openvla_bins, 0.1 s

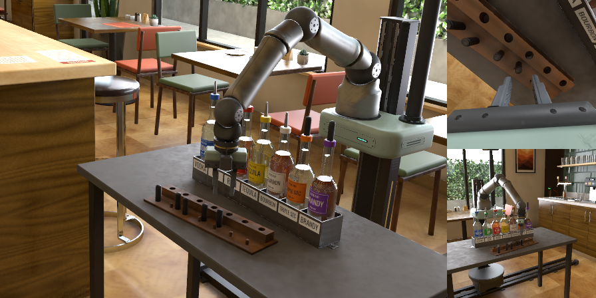R 0 115 1629, -6 94 32, 100 5 3, 34. Base. Camera 749, 6 -94 -32

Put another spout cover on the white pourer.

127 129 128 128 128 128 79 128 128 128
